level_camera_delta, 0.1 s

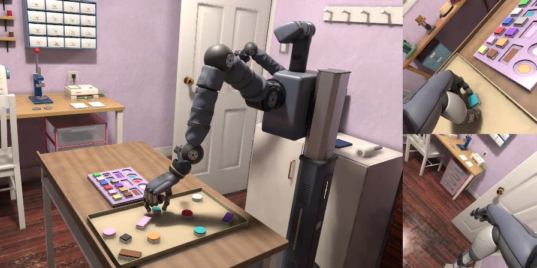R 186 303 1963, 0 100 0, -74 0 68, 96, tips 15 -12 123, 21 106 124, 4 106 125, -13 107 122, -28 104 102. L -101 593 1024, 0 100 0, 94 0 33, 21, tips 15 -22 124, 15 -72 125, 6 -43 74, -10 -40 66, -21 -39 59. Camera 616, 2 30 95, 100 -8 0

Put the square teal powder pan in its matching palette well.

R500500500500500500500 L500500500500500500499t500498500i500502500m500500500r500500500l500500499
